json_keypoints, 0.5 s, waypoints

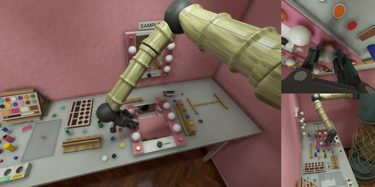R 576 -283 881, -15 -51 -85, 96 -28 0, 44. Camera 284 7 1541, 43 -55 -72, -79 -61 0
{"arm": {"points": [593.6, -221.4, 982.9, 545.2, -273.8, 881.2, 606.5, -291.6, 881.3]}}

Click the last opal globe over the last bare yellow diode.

{"arm": {"points": [586.1, -219.4, 965.5, 548.5, -277.2, 863.7, 601.7, -286.8, 863.8]}}
